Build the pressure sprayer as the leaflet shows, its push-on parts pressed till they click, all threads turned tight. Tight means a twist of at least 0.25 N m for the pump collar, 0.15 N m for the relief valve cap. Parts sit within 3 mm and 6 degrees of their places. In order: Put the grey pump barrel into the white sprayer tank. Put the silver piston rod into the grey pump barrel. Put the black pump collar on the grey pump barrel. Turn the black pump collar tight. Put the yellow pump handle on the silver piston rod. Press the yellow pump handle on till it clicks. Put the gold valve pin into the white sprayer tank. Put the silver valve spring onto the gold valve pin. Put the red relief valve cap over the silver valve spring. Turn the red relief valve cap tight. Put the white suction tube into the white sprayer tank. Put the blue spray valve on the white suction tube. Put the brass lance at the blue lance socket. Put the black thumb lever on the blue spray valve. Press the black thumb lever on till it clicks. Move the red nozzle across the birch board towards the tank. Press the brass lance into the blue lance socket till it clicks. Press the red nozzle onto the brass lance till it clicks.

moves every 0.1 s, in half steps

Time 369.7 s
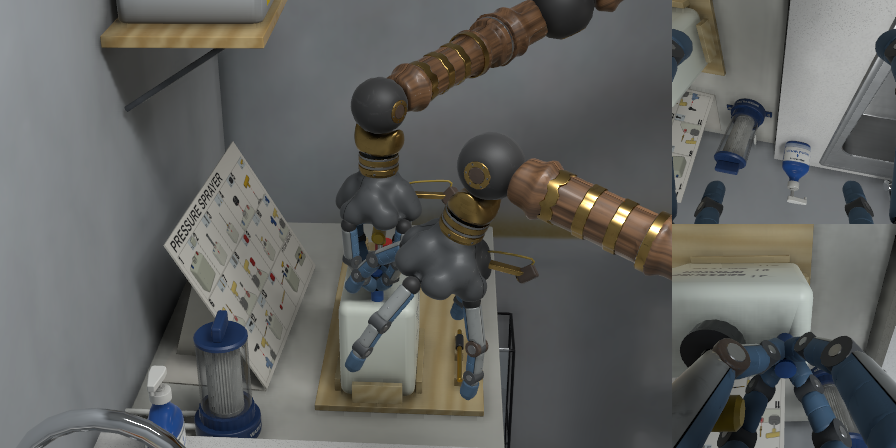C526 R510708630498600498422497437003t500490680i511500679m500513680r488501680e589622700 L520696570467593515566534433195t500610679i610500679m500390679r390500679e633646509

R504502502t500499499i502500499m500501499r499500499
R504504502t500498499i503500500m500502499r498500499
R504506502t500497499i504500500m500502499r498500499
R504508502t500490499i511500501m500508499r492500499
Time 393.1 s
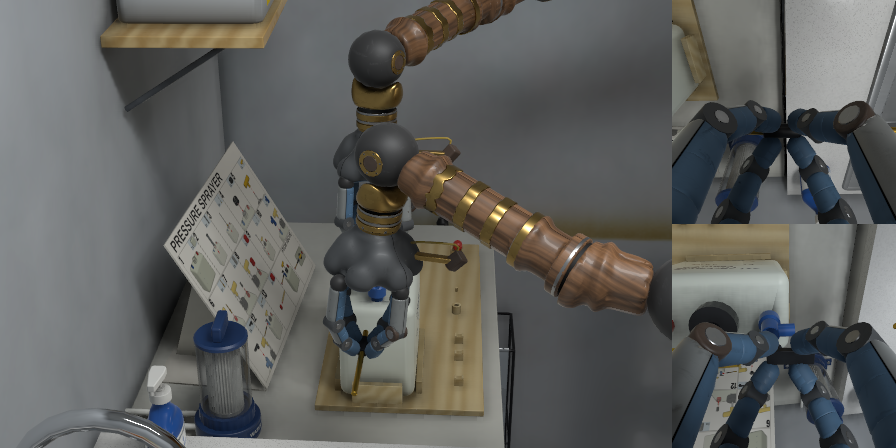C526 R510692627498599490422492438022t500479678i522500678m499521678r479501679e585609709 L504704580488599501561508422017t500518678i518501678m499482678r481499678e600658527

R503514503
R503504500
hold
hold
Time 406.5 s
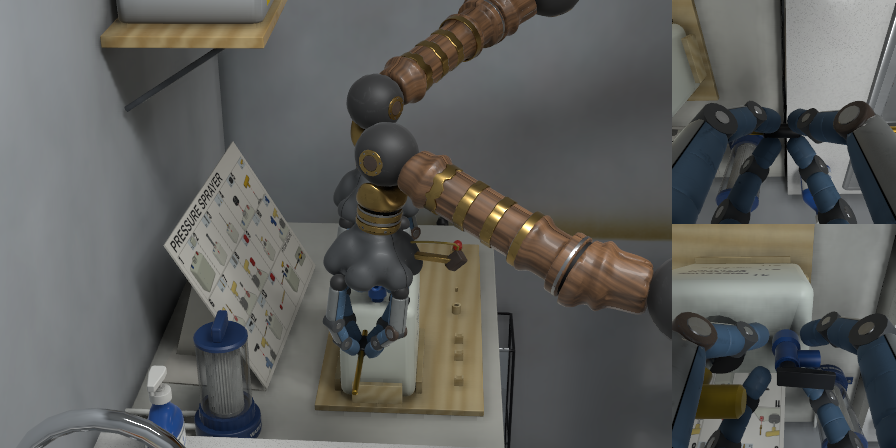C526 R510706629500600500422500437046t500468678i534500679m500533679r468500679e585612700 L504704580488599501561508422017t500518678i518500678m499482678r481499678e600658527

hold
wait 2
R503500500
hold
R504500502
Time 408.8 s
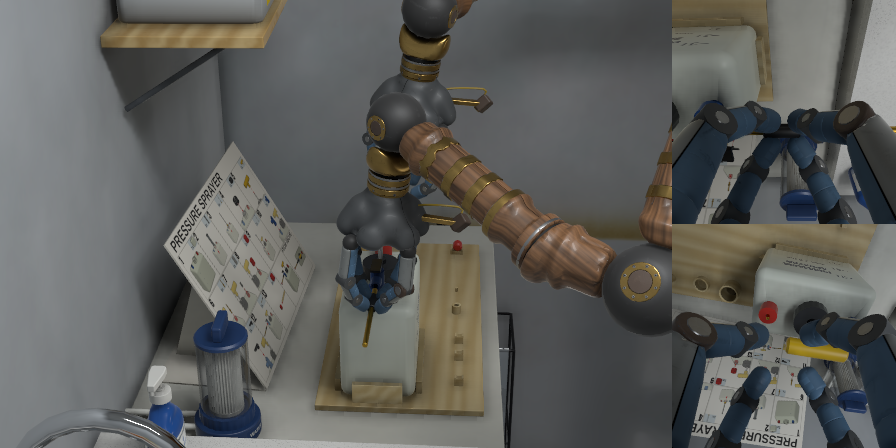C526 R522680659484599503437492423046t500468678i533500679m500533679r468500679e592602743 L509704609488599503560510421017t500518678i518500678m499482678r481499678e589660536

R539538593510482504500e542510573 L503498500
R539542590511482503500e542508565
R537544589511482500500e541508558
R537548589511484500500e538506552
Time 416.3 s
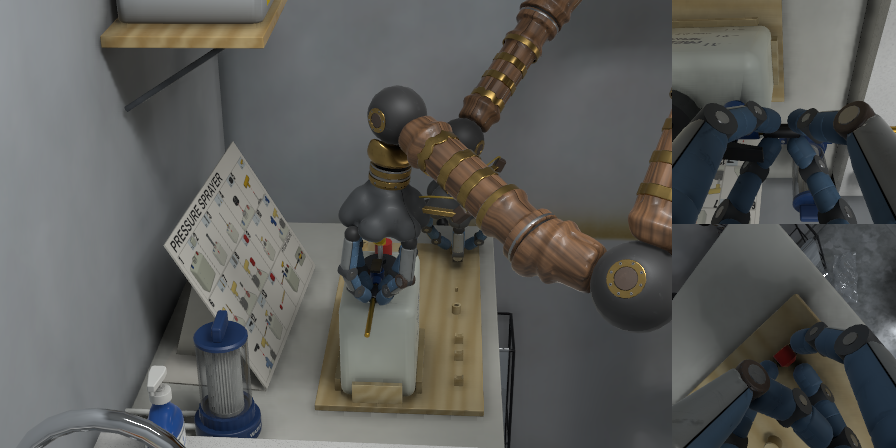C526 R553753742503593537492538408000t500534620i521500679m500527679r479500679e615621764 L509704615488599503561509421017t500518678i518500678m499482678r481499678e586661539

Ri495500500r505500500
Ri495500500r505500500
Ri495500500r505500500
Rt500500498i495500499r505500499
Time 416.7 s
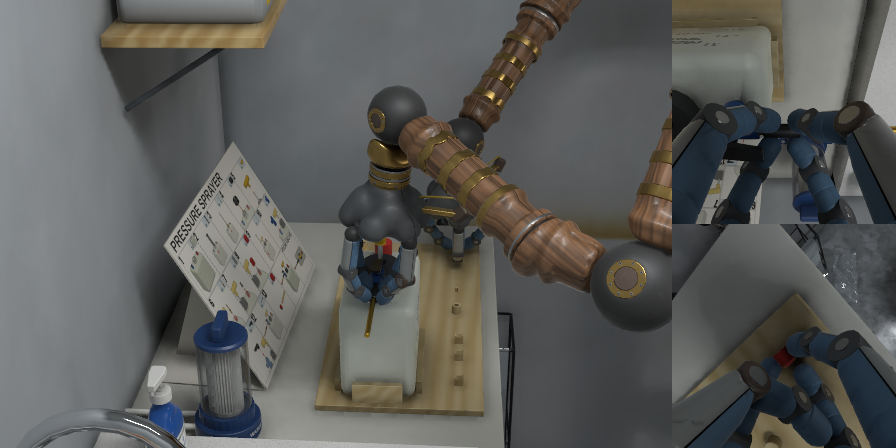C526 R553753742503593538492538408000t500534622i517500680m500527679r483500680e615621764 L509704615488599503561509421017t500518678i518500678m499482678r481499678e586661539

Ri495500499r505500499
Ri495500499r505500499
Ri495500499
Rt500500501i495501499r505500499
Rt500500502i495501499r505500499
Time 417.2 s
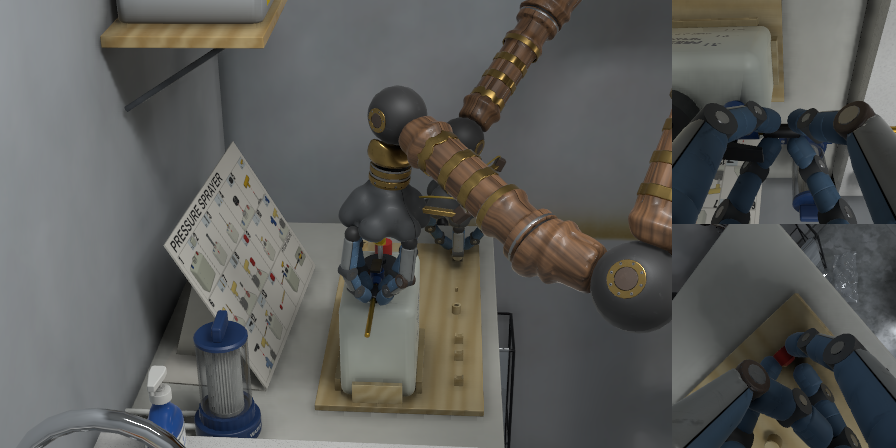C526 R553753742503593538492538408000t500534620i516500681m500527679r483500681e615621764 L509704615488599503561509421017t500518678i518500678m499482678r481499678e586661539

R504494502r505500499
R503486500499500499500i493501498r505500499
R502476493497500500500i491501496r507500498
R500470483496500501500t500500499i488500494
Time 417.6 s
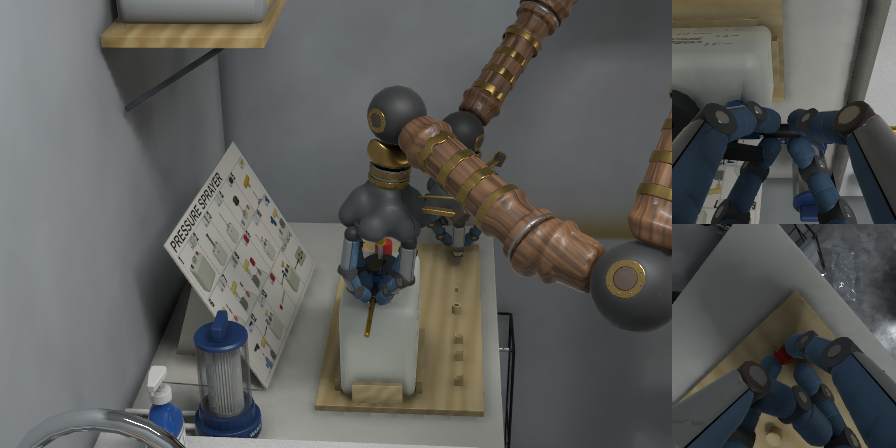C526 R553749741503593536492536407000t500534622i515501682m500527679r483500683e616619766 L509704616488599503561509421017t500518678i518500678m499482678r481499678e586661539

R501466466493500501500t500500498
R501464449489502503500i488499494e496486504
R500462431484502504500i488498494e496488504
R499458418480502505500t500500501e498494504
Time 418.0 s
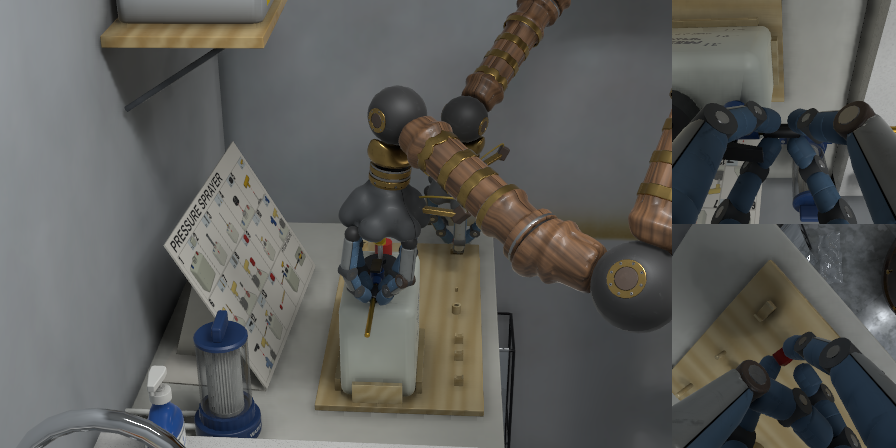C526 R552741727501596527490527404000t500534620i512500681m500527679r482500684e616616768 L509704615488599503561509421017t500518678i518500678m499482678r481499678e586661539

R498458411477504505500e504498504
R498460408474504505500e506502503
R499464407473504506500e508508503
R498464405470504506500e511514503
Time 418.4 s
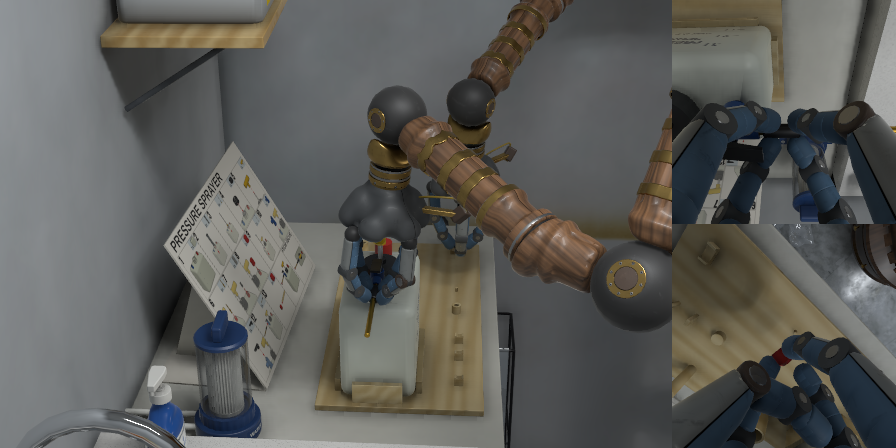C526 R551733706497600509486508401000t500534621i512499681m500527679r481500684e617616769 L509704615488599503561509421017t500518678i518500678m499482678r481499678e586661539

R498466405469504508500e513518502
R498470405467502506500
R499474404467502506500
R498476402467504506500
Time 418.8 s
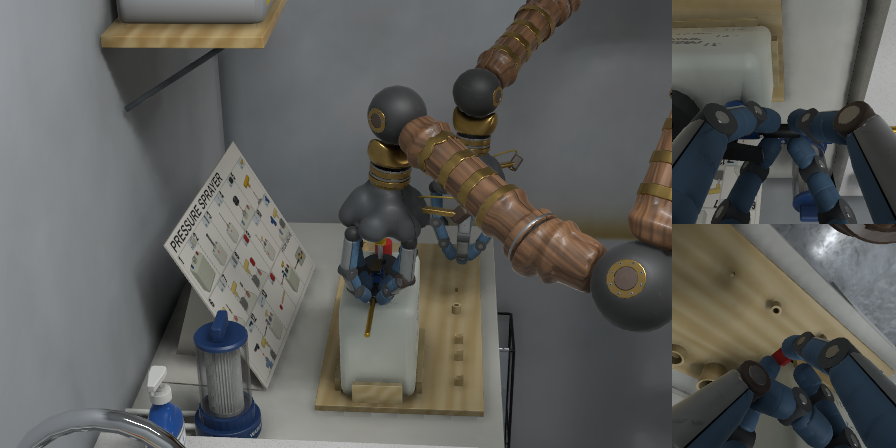C526 R550727684492599485484484403000t500534621i512499681m500527679r481500684e620621769 L509704615488599503561509421017t500518678i518500678m499482678r481499678e586661539

R500480401467504506500e516538488
R500482401466504508500e515540483
R498488400464504506500e516546479
R500494401466504505500e515552472
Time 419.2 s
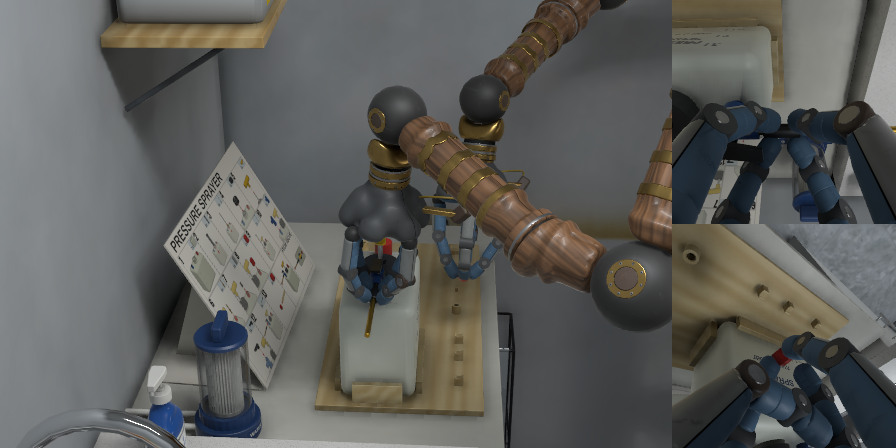C526 R548723661488592462482460410000t500534621i512499681m500527679r481500684e623630765 L509704615488599503561509421017t500518678i518500678m499482678r481499678e586661539

R498502402467504506500e516556465
R498510400467504506500e515558458
R500522401469504505500
R499536407472502505500
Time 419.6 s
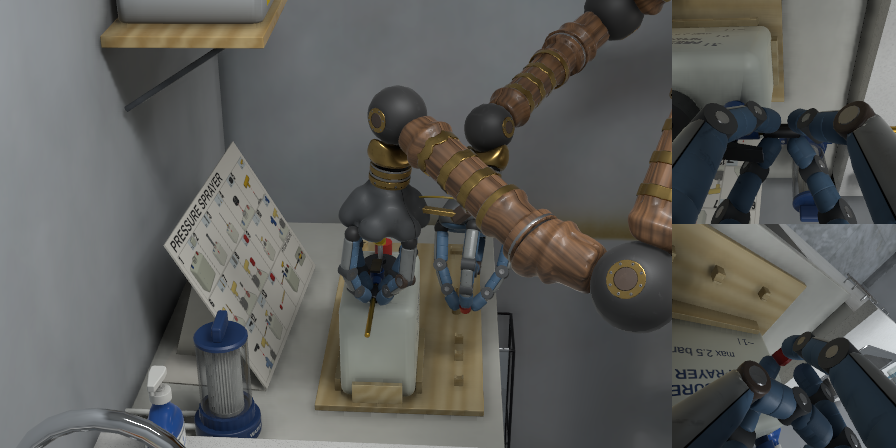C526 R547726639484580442482440422000t500534621i512499681m500527679r481500684e625642756 L509704615488599503561509421017t500518678i518500678m499482678r481499678e586661539

R501554417473502506500
R500568428474502505500
R501576449479504504500
R504578469482504504500e524548444
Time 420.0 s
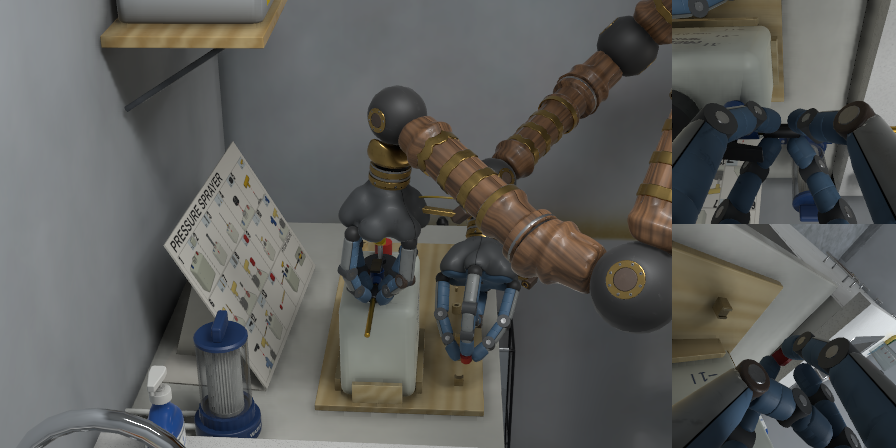C526 R546740624481569430482427434000t500534621i512499681m500527679r481500684e630654743 L509704615488599503561509421017t500518678i518500678m499482678r481499678e586661539

R503570483484502504500e522540451
R503560494490502504500
R504548499494502503500
R504534502
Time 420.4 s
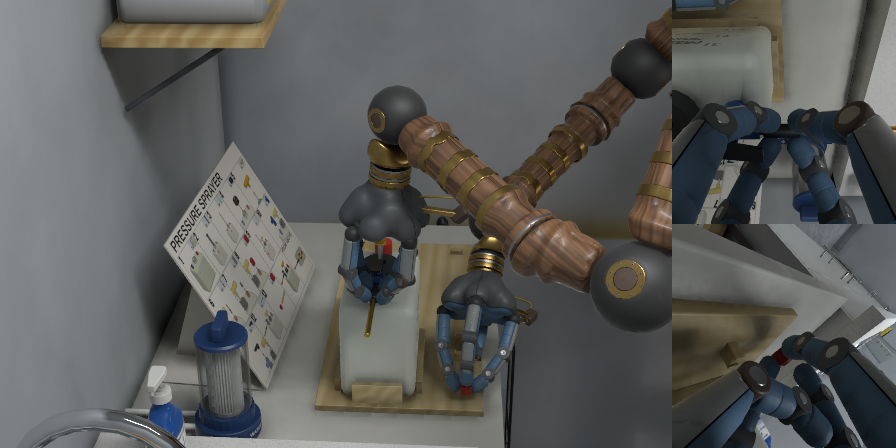C526 R546752622479563425483422440000t500534621i512499681m500527679r481500684e635662734 L509704615488599503561509421017t500518678i518500678m499482678r481499678e586661539

R504516502500500500500
hold
hold
R501502501
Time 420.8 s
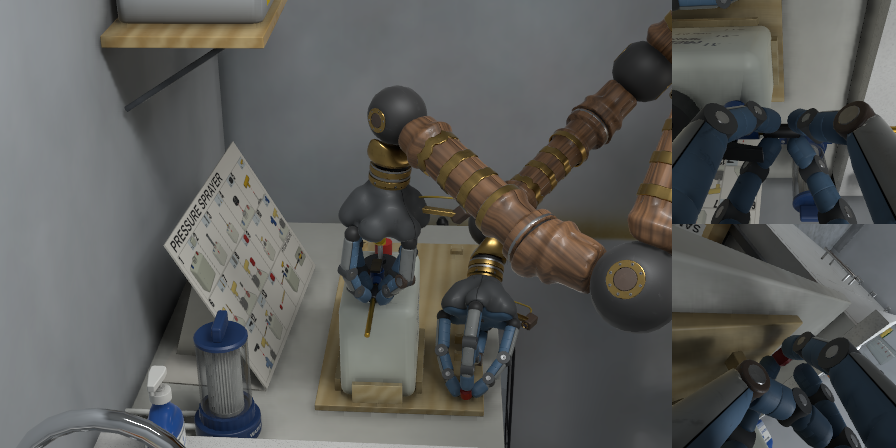C526 R546754622480563425483422439000t500534621i512499681m500527679r481500684e635663732 L509704615488599503561509421017t500518678i518500678m499482678r481499678e586661539

R501506501
R503506500
R503504500
R504504502
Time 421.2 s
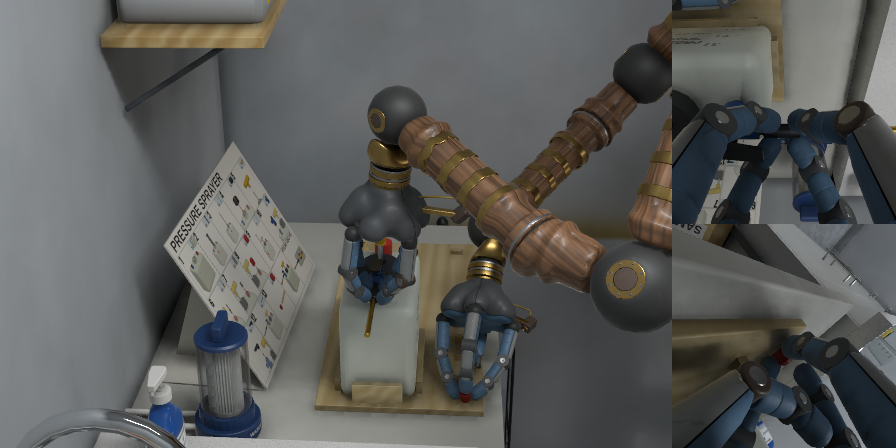C526 R546755622480563425483422439000t500534621i512499681m500527679r481500684e635663731 L509704615488599503561509421017t500518678i518500678m499482678r481499678e586661539

hold
Rt500500499i498502498
hold
Rt500500501i498503498
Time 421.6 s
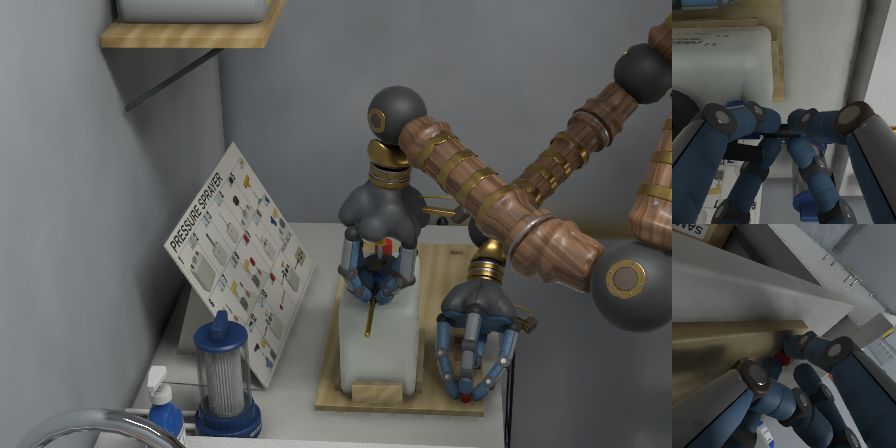C526 R546755622479563425483422439000t500534620i514501681m500527679r482502683e635664731 L509704615488599503561509421017t500518678i518500678m499482678r481499678e586661539

Ri495502496
Ri491501495
Ri489499495
Ri491497496
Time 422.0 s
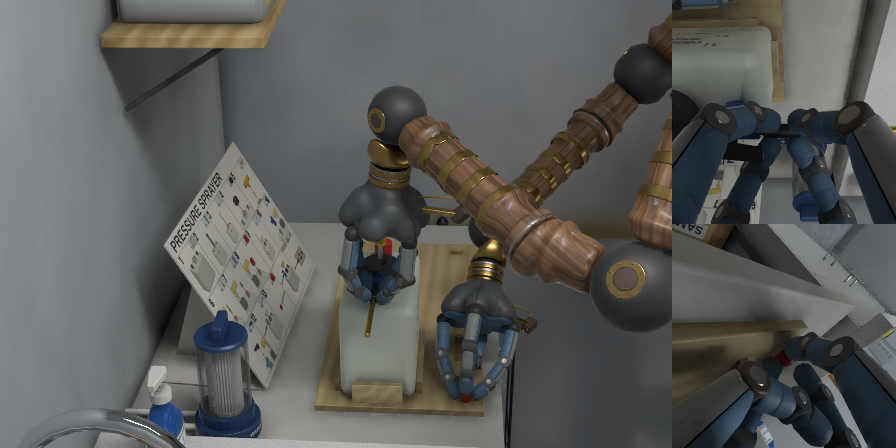C526 R546755622479563425483422439000t500534622i513502680m500527679r482502683e635664731 L509704615488599503561509421017t500518678i518500678m499482678r481499678e586661539

Rt500500499i505499501r495500501
Rt500500498r495499501
Ri505501501
Ri505502501r495498501
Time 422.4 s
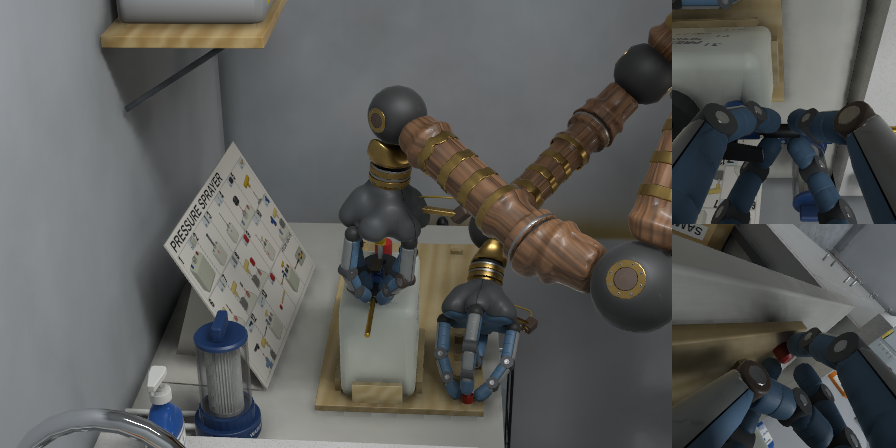C526 R546755622480563425483422439000t500534620i518501681m500527679r480502683e635664731 L509704615488599503561509421017t500518678i518500678m499482678r481499678e586661539

Rt500500501i505501500r495498500
Rt500500502i505500500r495497500
Ri505500500r495497500
Ri505500500r495497500
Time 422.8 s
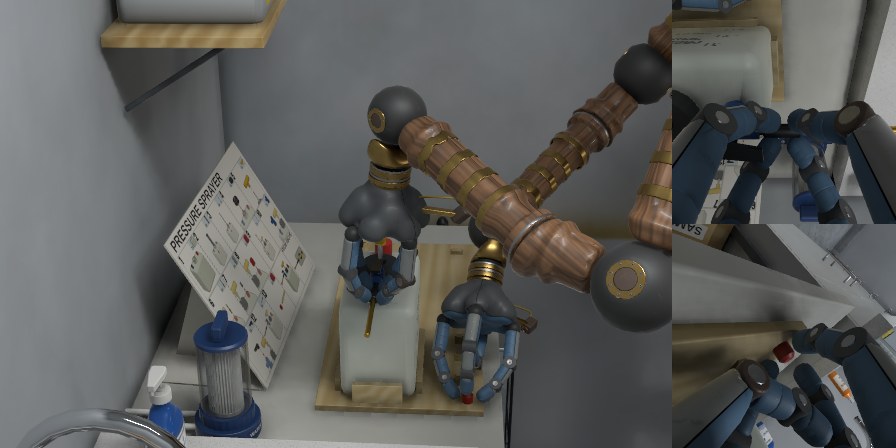C526 R546755622480563425483422439000t500534622i523502681m500527679r477501682e635664731 L509704615488599503561509421017t500518678i518500678m499482678r481499678e586661539

Ri505500500r494497501
Rt500500499i505500500r492497502
Rt500500498i505500500r490498504
Ri505500500r490498504
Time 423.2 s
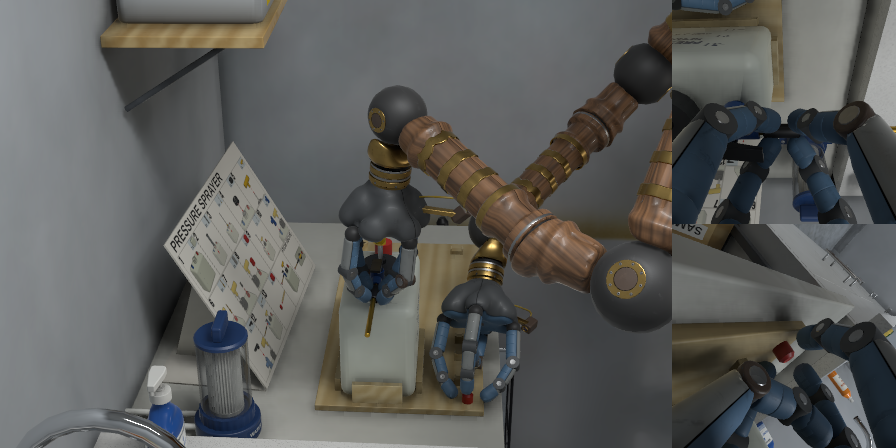C526 R546755622480563425483422439000t500534620i529502681m500527679r474501683e635664731 L509704615488599503561509421017t500518678i518500678m499482678r481499678e586661539

Ri503500499r492499503
Rt500500501r493499503
R501490501t500500502r495499502
R503478506r497498502
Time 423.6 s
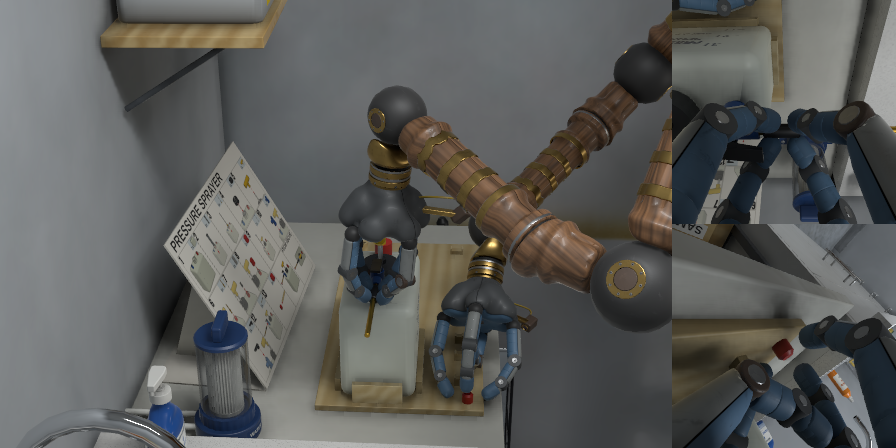C526 R546754623479563425483422439000t500534621i531502680m500527679r468501685e635663731 L509704615488599503561509421017t500518678i518500678m499482678r481499678e586661539

R504464510r502499499e495486527
R508454512i501499500r496500500e495482535
R507454513r495500500e496482534
R507462510i501499499r495500500
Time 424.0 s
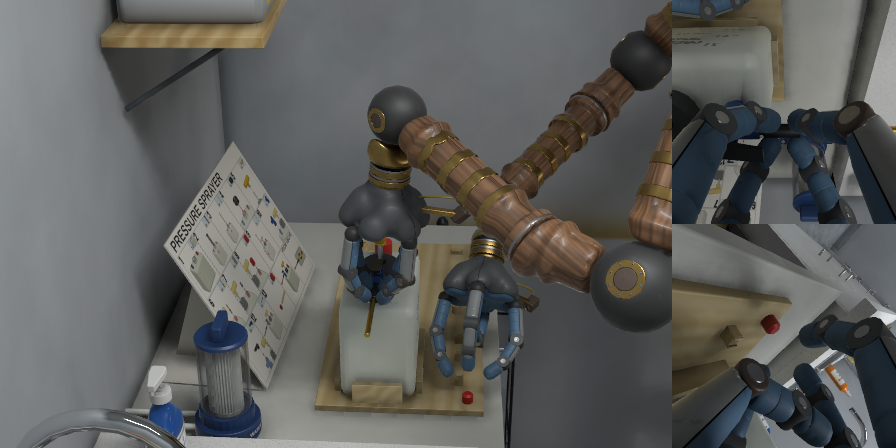C526 R547745625479563425483422439000t500534621i532501680m500527679r465500685e635660739 L509704615488599503561509421017t500518678i518500678m499482678r481499678e586661539

R506476506t500500501i501499499r495500500
R504492502r495500499
hold
Rt500500499r498500499
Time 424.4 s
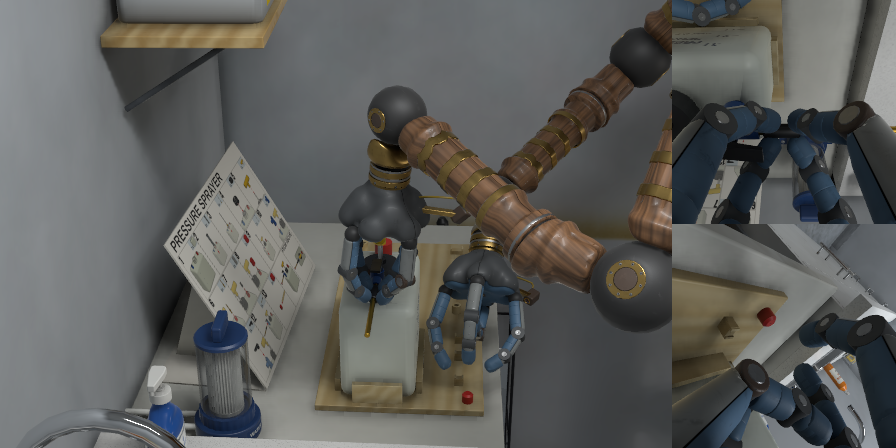C526 R547744625480563425483422439000t500534622i532500679m500527679r460500684e635659741 L509704615488599503561509421017t500518678i518500678m499482678r481499678e586661539

Rt500487524i490500500m500495500r517500495 Lt499497498i495497497m503503498r504504497
R504490502t500447553i496500500m500501500r512500495 L503498500t500499499i498499499m501501499r502501499
R504478502t500442550i502500500m500506500r504500496 Lt500501500i501500500m500499500r499500500
R503464500r496500498 Lt500501500i502500500r499500500
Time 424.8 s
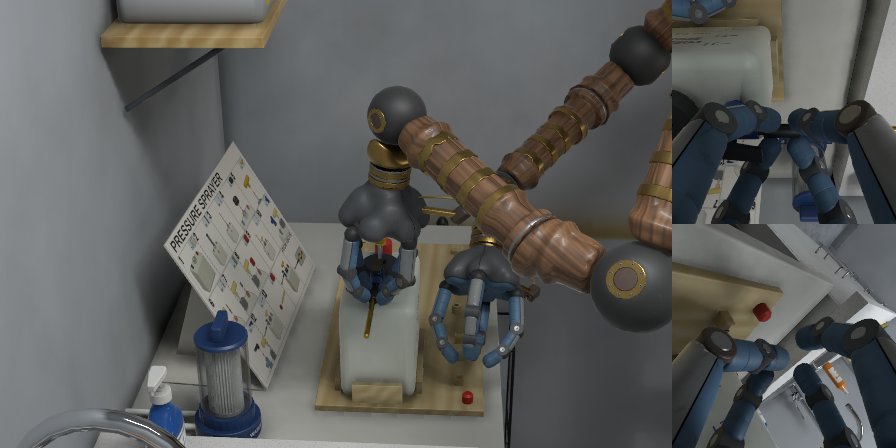C526 R547741625480563425483422439024t500484673i529500679m500529679r471500679e635659742 L509704615488599503561509421019t500519678i519501678m498481678r481499678e586661539

R501450501t500474510 L504498499503500500500t500502500i502499500m501498500r498501500
R501430501504504496500e474464530 L503498497506500500500t500503500i503499500m501497500r497500500
R501414499510506490500e461454532 L503498497513500499500t500506500i506499500m501494500r494500500
R497406497517508483500e466468510 L503500494528502495500t500509501i510500501m500490501r490500501
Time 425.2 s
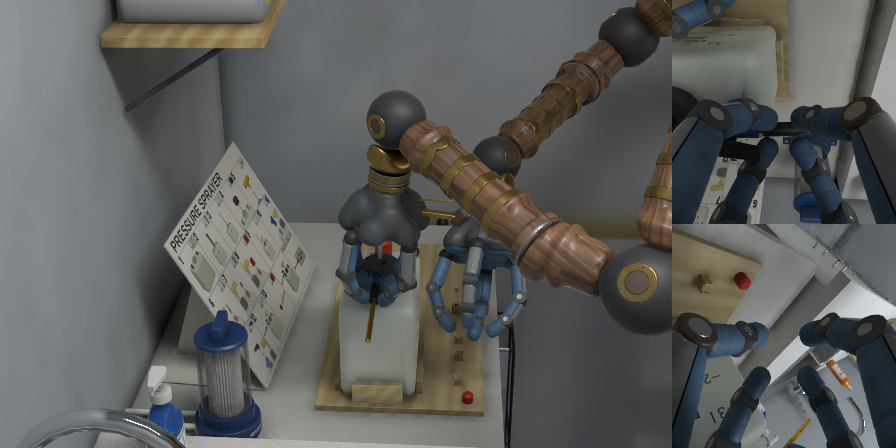C526 R547725626480568430477427436045t500467679i533500679m500532679r467500679e631652748 L509705615489599511561515422027t500524678i523500678m499477678r477499678e589662539

R492406497522512479500e458470496 L502502490540502492500t500508501m500492501
R486408497525516479500 L502502487547502491500m500494501r494501501
R485416495527516479500 L500504489550502491500i503500500
R479422498527518479500 L499504490548502493500
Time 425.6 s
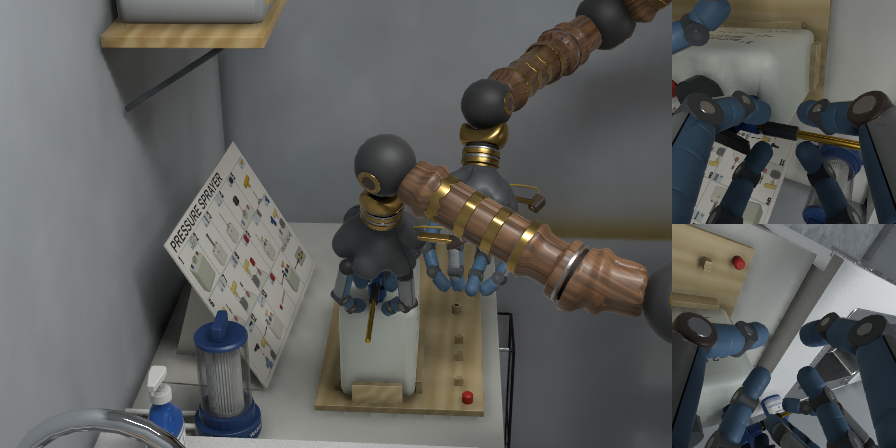C526 R544706625485583446458445427046t500467679i533500679m500532679r467500679e620643747 L509705614496590544561537430041t500530679i530500679m499470679r470500679e602666538

R473428498526518481500e416430467 L500506492548502493500
R469432499526518481500e416424458 L503506492548502493500
R463436499527518482500 L503506492548502493500
R455442502527520485500 L502506493548502493500
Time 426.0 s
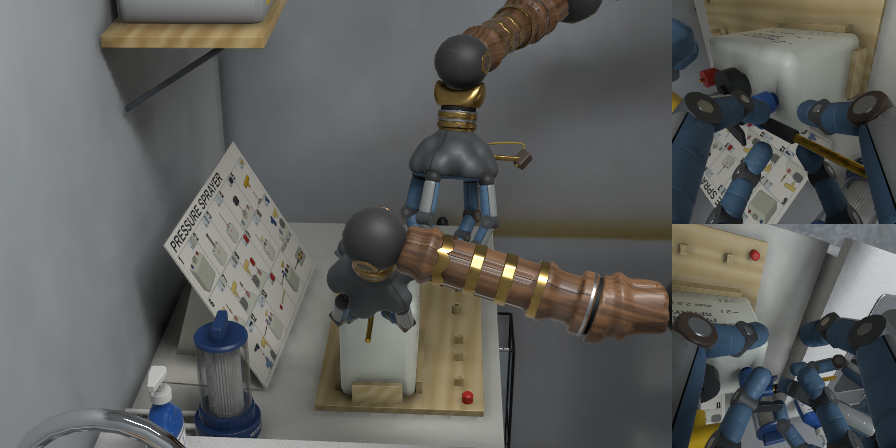C526 R535693626491594466441467426046t500467679i533500679m500532679r467500679e602627739 L509706613502568574563556447041t500530679i531500679m499469679r469500679e610670543

R448450500527520485500 L500506492548500493500
R438460501527520488500 L502508493547502491500
R428472503529520489500 L503510494547502491500
R425492505527520491500e452440397 L503510497545502493500
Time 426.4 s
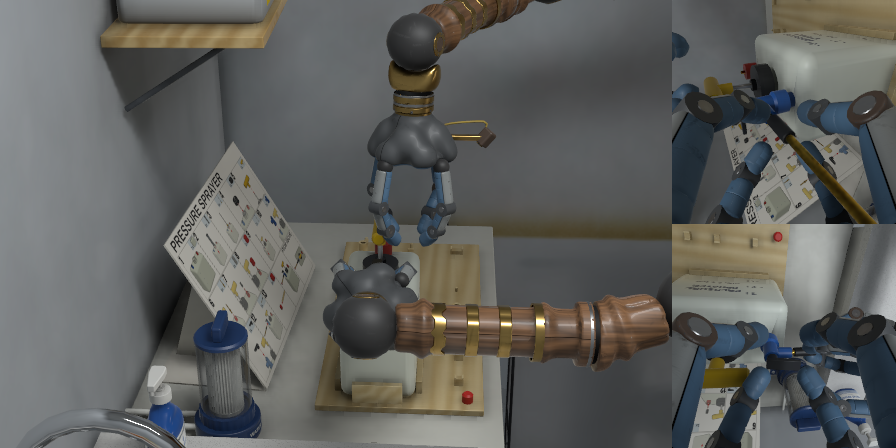C526 R520686627497599487428489432046t500467679i533500679m500532679r467500679e589613722 L509707612507536593567568469041t500530679i531500679m499469679r469500679e609673547

R428514505526518492500 L503508497545502493500
R449538504520514498500 L503508497545502493500
R474556502513510499500 L503510500544502494500
R491560505507504502500 L504504502528502495500
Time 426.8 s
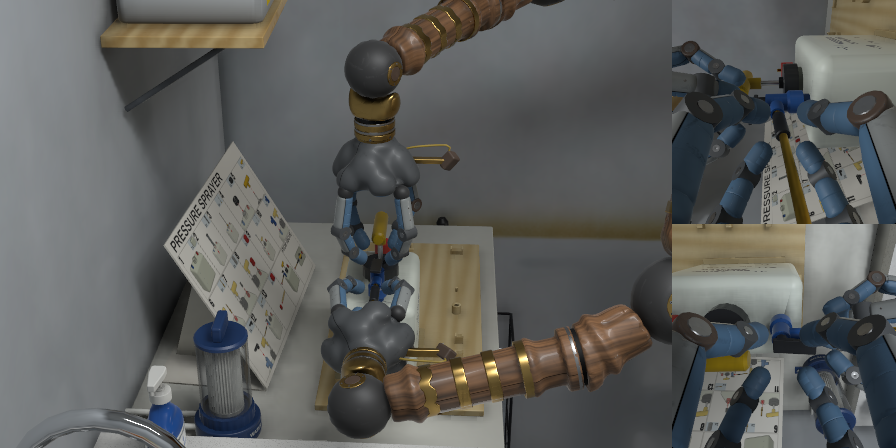C526 R510693628501600499421500438046t500467679i533500679m500532679r467500679e584608702 L508708611509506599570571489041t500530679i531500679m499469679r469500679e602672550

R501556504
R506544503
R504530502
R504514502
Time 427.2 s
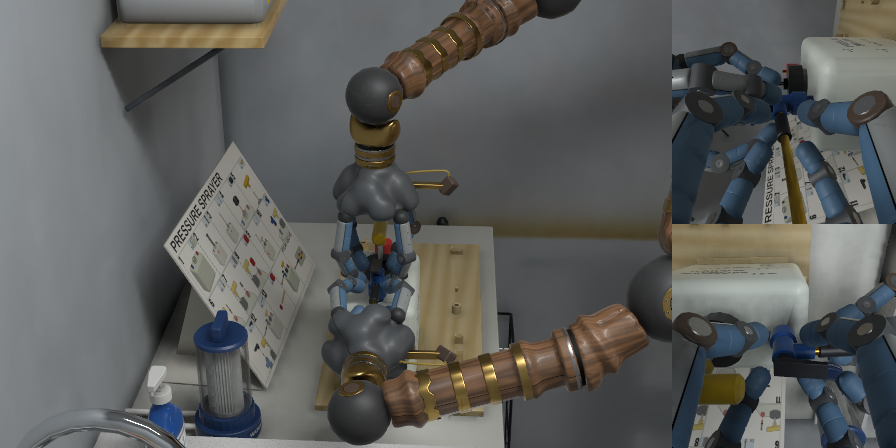C526 R510704629500600500421500438046t500467679i533500679m500532679r467500679e585613699 L509708612509502600571570492041t500530679i531500679m499469679r469500679e601672551

hold
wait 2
R504498502 L504498502
hold
hold
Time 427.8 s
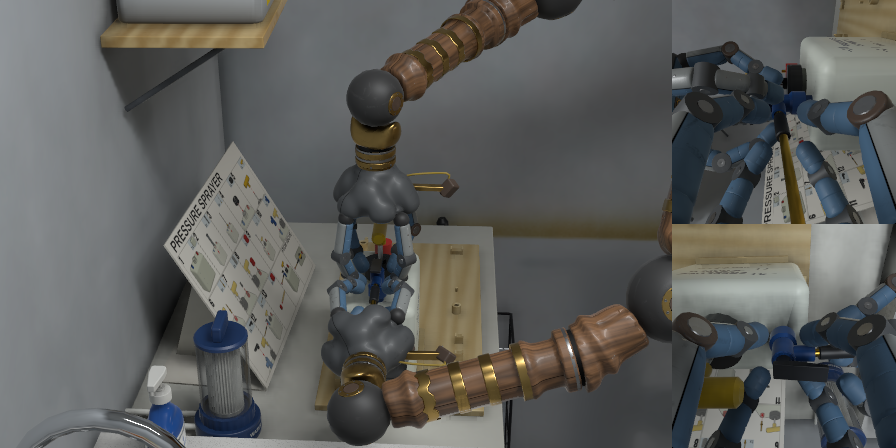C526 R510704629500600500421500438046t500467679i533500679m500532679r467500679e586613699 L508708612509502600571570492041t500530679i531500679m499469679r469500679e601672550

R506498500 L507498502
hold
hold
hold
R504498504500502500500t500506500i495500500m500495500r506500500 L503496503501500501500t500494500i495500500m501505500r506500500
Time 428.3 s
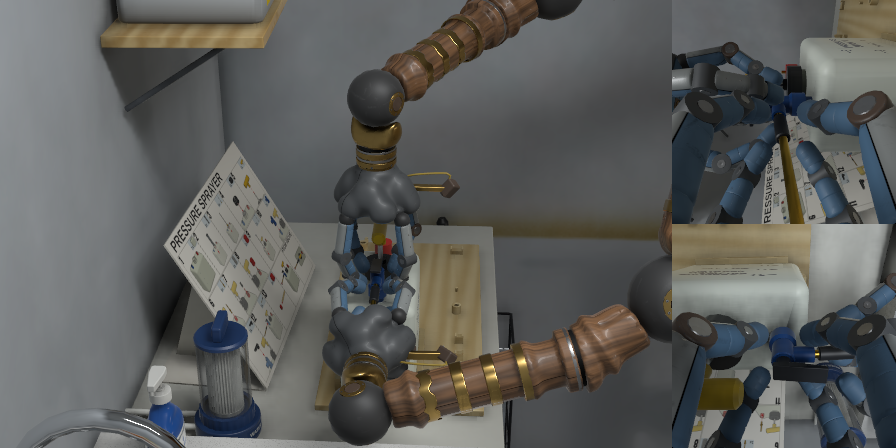C526 R510704628500600500421500438045t500467679i533500679m500532679r467500679e586613699 L509708612509502600571570492041t500530679i531500679m499470679r469500679e601672551

R504498504501502499500e496492487 L503496506
Rt500506500i494500500m500494500r506500500e496490487 L503496509t500494500i495500500m500506500r506500500
Rt500506500i494500500m500494500r506500500 L503494509t500494500i494500500m500506500r506500500
Rt500506500i494500500m500494500r506500500 L504496504501500501500t500494500i495500500m500506500r506500500
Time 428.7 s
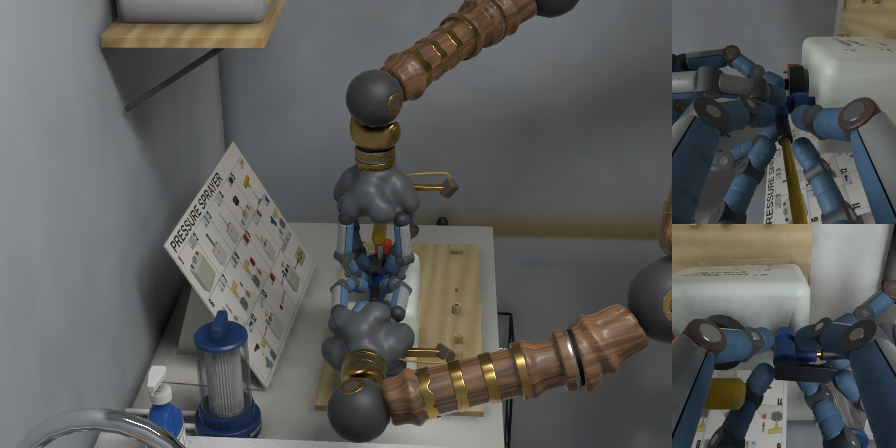C526 R510704629500600501421501439030t500475679i526500679m500526679r474500679e585612699 L508708613509502600570571492026t500522679i524500679m500476679r477500680e601673551

Rt500506500i494500500m500494500r506500500 Lt500494500i494500500m500506500r506500500
Rt500506499i494500499m500494499r506500499 L504498502t500494499i494500499m500506499r507500499
Rt500506499i494500499m500498499r506500499 Lt500494499i494500499m500506499r507500499
Rt500505500i499500499m500499499r506500499 Lt500495500i494500500m500506500r506500500
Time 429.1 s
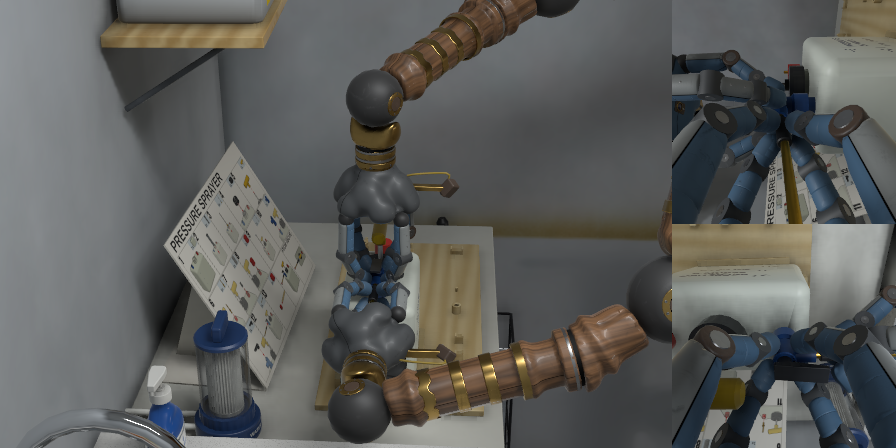C526 R510704629500600501421501439021t500481679i522500680m500522680r480500679e585612699 L509708613509501600570571493014t500515679i519500679m500482679r483500679e601673551

Rt500501500i498500499m500497499r501500500 Lt500496500m500505500r506500500
R504502502t500510494i483500491m500481491r516500491 Lt500501500i495500500m500500499r500500499
R503504500t500521486i468500479m501467479r530499479 Lt500499499i499500499m500503498r503500498
R503506500t500525482i463501474m501463473r536499473 Lt500487493i484500490m500518490r519500489
